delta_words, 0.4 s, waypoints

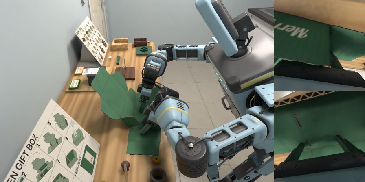R -2 712 941, -27 96 2, -9 0 -100, 109. L 4 710 757, -51 86 6, -12 0 -99, 59. Base. Camera 729, -2 56 83, 100 4 0

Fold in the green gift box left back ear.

R right 4 up 17 away 4 ccw 2 tipright 1 close 40 L left 9 down 24 away 1 tipright 2 B500500500
